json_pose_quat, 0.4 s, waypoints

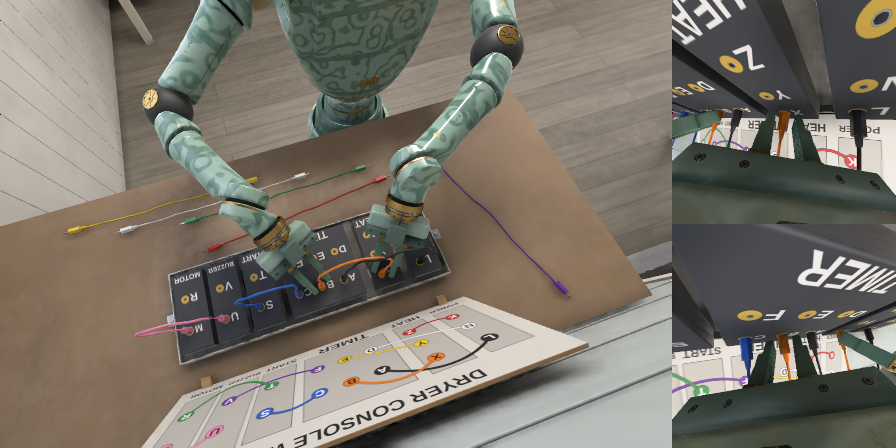R 656 -302 900, 70 39 -60, -49 87 0, 24. L 671 -166 900, 57 -41 -71, 58 81 0, 24. Base. Camera 790 -296 1534, -35 10 -93, 32 95 -2
{"right": {"position": [0.656, -0.302, 0.900], "rotation": [0.435, -0.225, 0.865, 0.114], "gripper": 0.024}, "left": {"position": [0.671, -0.166, 0.900], "rotation": [0.363, 0.282, 0.880, -0.119], "gripper": 0.024}, "base": [0.000, 0.000, 0.000]}

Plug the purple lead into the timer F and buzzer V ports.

{"right": {"position": [0.595, -0.316, 0.976], "rotation": [0.288, -0.258, 0.913, 0.131]}, "left": {"position": [0.612, -0.109, 0.975], "rotation": [0.275, 0.324, 0.900, -0.101]}}
